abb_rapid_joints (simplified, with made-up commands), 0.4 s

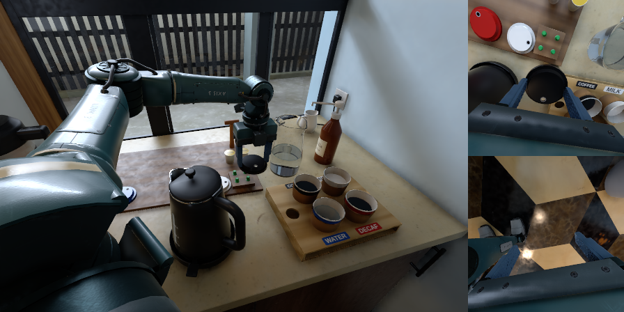R joints 4 36 -89 48 -161 13 -111, 91 -360 488, 0 -1 -100, 2 -100 1, 110. L joints 100 59 -109 84 -84 80 84, 505 380 1022, 0 0 -100, 86 -51 0, 72. Torso joints 478. Base. Head 44 37. Camera 92 60 1421, 58 56 -60, 69 -72 0
T_ROB_R: MoveAbsJ [3.7,36.4,-88.7,48.0,-160.5,13.1,-111.2], v10, fine, tool0;
T_ROB_R: g_MoveTo 110.0;
T_ROB_L: MoveAbsJ [99.8,58.7,-108.6,84.3,-83.9,80.1,83.5], v10, fine, tool0;
T_ROB_L: g_MoveTo 72.4;
Set_torso [478.5];
Set_base [0.0,0.0,0.0];
Set_head [44.0,36.6];

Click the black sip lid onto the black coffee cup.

T_ROB_R: MoveAbsJ [3.7,36.2,-88.8,47.6,-160.5,12.9,-111.2], v10, fine, tool0;
T_ROB_L: MoveAbsJ [99.1,43.0,-107.3,75.7,-80.7,80.5,91.1], v300, fine, tool0;
T_ROB_L: g_MoveTo 69.6;
Set_base [0.0,-0.2,0.0];
